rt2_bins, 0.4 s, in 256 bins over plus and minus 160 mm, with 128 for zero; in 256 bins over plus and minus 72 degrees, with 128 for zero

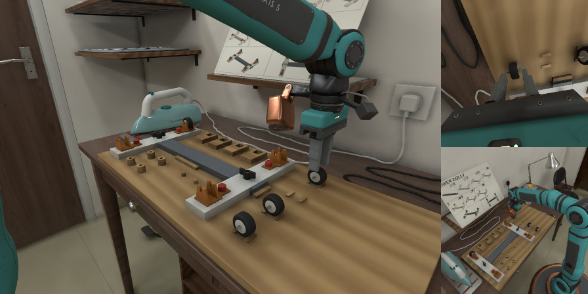R 691 80 834, 0 0 -100, -93 -37 0, 32. Camera 315 -322 1084, 32 87 -38, 94 -35 -2

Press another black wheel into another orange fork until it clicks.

0 128 128 123 128 128 128 182
